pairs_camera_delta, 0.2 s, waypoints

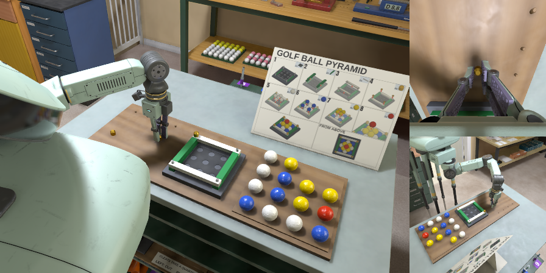R -151 -7 1046, -4 77 64, 46 -55 70, 15. Base. Camera 703, 4 -77 -64

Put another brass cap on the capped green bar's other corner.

position x=+1 y=-5 z=-8 rotation rx=+0.0 ry=+0.0 rz=+0.0 grip=-15
